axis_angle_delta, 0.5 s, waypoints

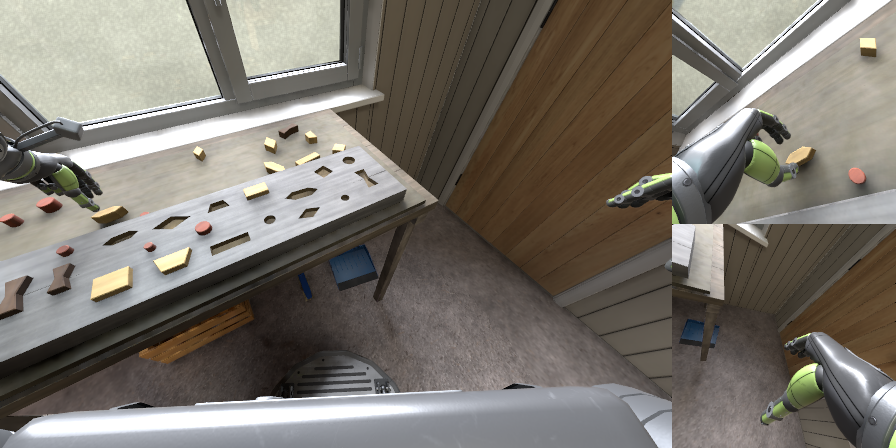R 278 -470 161, 1 0 -100, 99 -16 1, 96, tips 15 -12 123, 21 106 124, 4 106 125, -13 107 122, -28 104 102. L 467 516 78, 0 0 -100, -82 -57 0, 38, tips 15 -20 124, 24 -73 125, 7 -74 125, -10 -41 66, -22 -39 59. Base. Head -2 51. Camera 95 -3 424, 63 -3 -78, -4 -100 0

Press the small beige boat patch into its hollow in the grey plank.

right position: 0.0 0.0 0.0; rotation: 1.00 -0.06 0.02 0.1
left position: -0.1 0.0 -0.5; rotation: 0.08 0.23 -0.97 0.7; gripper: 3.9; thumb: 0.0 0.0 0.0; index: 0.0 -0.1 0.0; middle: 0.0 -0.1 0.0; ring: 0.0 0.0 -0.1; little: 0.0 0.0 0.0
base: 0.0 0.0 0.0
